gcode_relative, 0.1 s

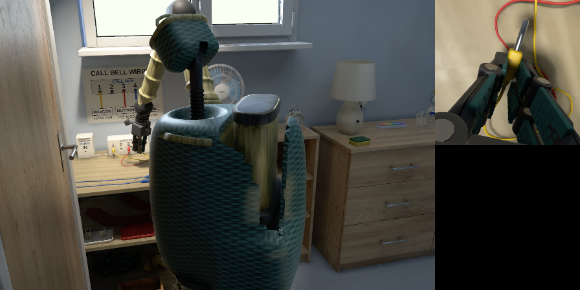R 545 -574 102, 26 -15 -95, -21 -97 9, 13. Base. Camera -283 1027 707, 24 -92 -32, -97 -25 -1

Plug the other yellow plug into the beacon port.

G91 G1 X-9.9 Y-18.2 Z-3.4 A0.5 B-2.4 C-6.1 S0.2
